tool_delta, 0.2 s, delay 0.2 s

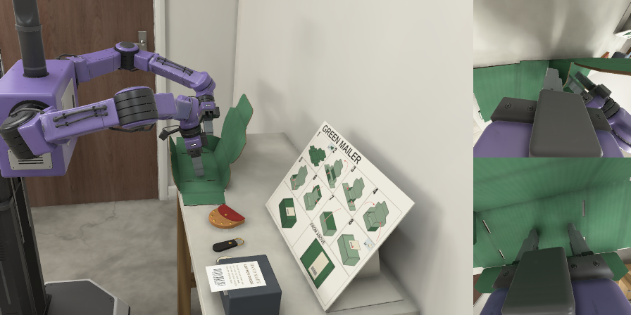R -85 709 1300, 21 98 3, 16 0 -99, 61. L -59 679 1466, 17 75 -64, 19 -66 -73, 0. Base. Camera 1606, 3 46 89, 100 -6 0

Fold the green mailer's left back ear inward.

R499500506500500500500 L499531527520519474501 B500500500
